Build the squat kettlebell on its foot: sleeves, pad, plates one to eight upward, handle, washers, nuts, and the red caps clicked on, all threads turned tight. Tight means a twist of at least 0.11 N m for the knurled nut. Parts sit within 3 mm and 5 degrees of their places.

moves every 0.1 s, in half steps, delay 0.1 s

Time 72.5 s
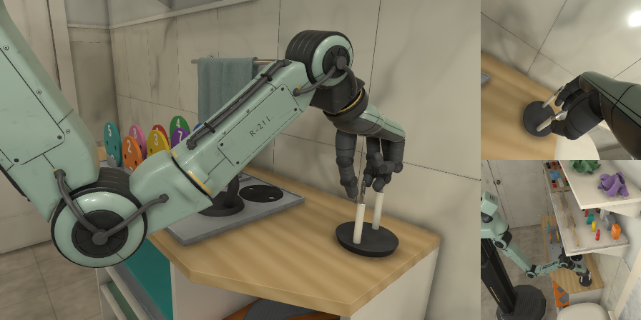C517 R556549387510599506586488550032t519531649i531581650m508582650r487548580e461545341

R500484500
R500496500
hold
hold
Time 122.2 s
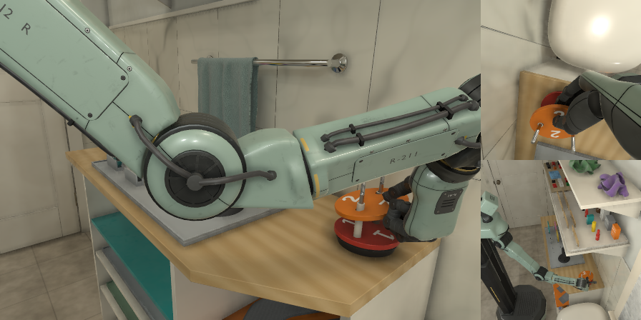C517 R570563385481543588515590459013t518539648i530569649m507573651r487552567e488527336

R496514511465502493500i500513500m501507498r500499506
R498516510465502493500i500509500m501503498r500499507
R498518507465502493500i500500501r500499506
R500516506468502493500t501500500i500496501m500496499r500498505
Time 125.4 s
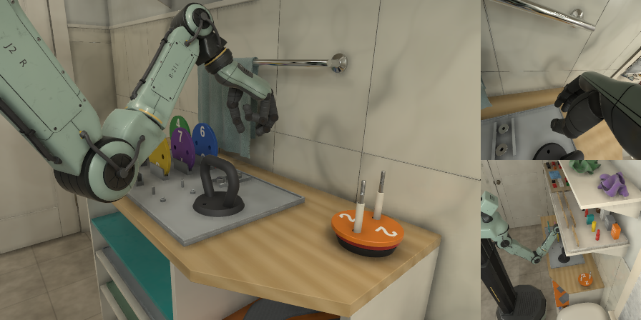C517 R503538447500597524600501498026t520533649i530579650m508579650r487549580e443541373

R384500573490462495500
R381498570490462495500
R380498569490462495500
R379500567489462496500
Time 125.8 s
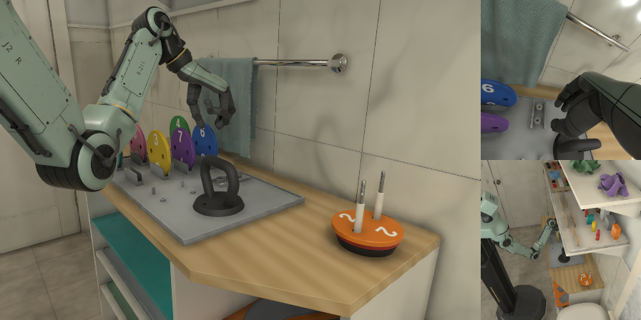C517 R477538463500599515596496526026t520533649i530579650m508579650r487549580e432539379

R380500566489464496500
R382504565489466493500
R397512555492470494500
R423524540495476497500
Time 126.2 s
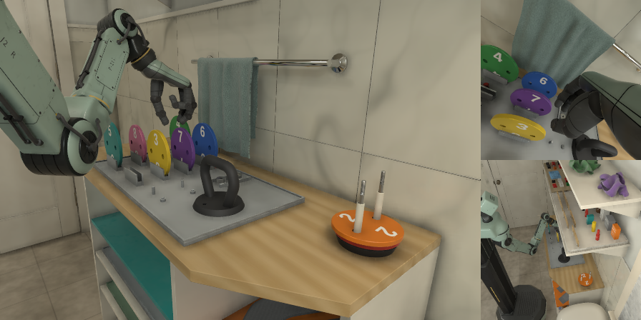C517 R450539477502600505585496552026t520533649i530579650m508579650r487549580e422535387

R454524523496484498500
R484512509
hold
hold
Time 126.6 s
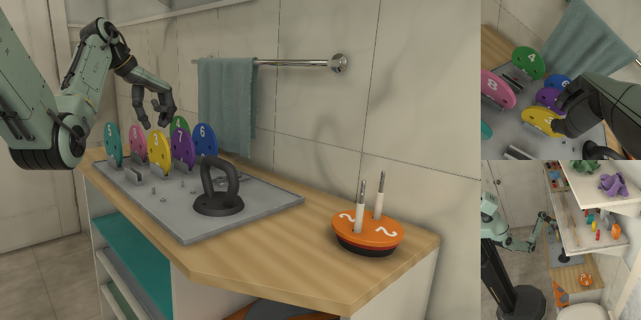C517 R439543483504600502578496563026t520533649i530579650m508579650r487549580e417535388

hold
hold
R501500502
R504502502
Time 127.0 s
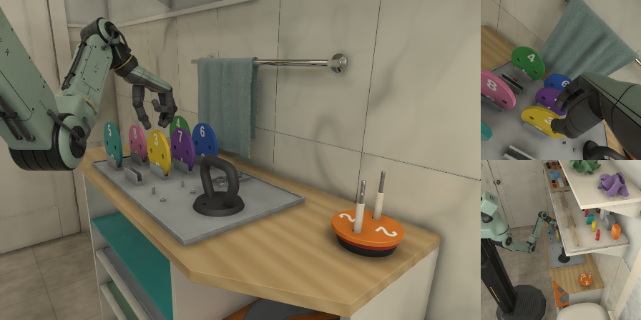C517 R439543483504600502578496562026t520533649i530579650m508579650r487549580e417535388

hold
hold
hold
R500512500t500504500i500495500m500496500
R502524499t500505500i500494500m500495500
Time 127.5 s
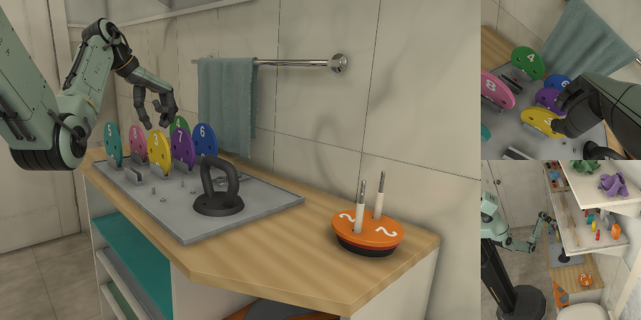C517 R439543483503600502578496562026t520533649i530579650m508579650r487549580e417535388

R502530499t500505500i500493500m500495500
R502530499501500502500t500504500i500493500m500495500
R502530499t500504500i500493500m500495500
R502526499t500504500i500493499m500495500
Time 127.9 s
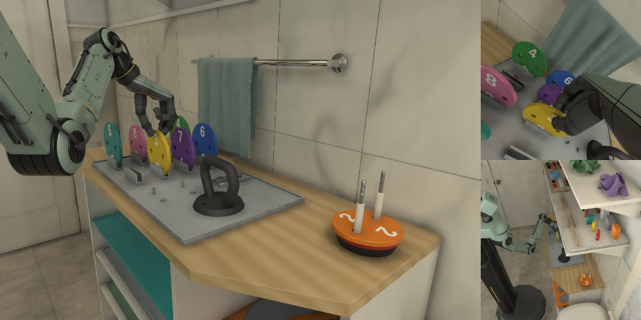C517 R440549483503600502578496562014t520539649i530571651m508573650r487549580e418537385

R502516499t500504500i500493499m500494500
Rt499500500i500499499m500494500
Rm500494500
Rt500509497i499495498m499497498r500500499
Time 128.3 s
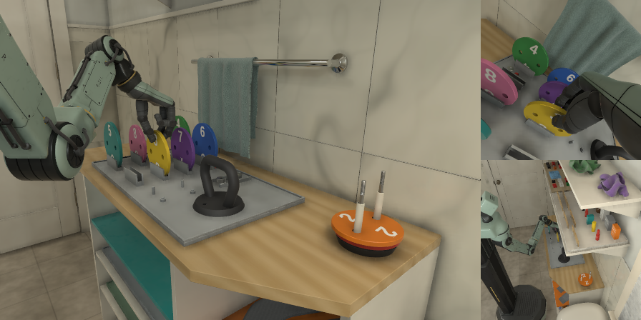C517 R440553483503600503578496562007t520540649i531566651m509567651r487549580e418538384

Rt502525492i498488496m499492495r500500497
Rt504537484i496482493m498486491r500500496
Rt505538483i496481492m498483490
Ri495480491r500500497
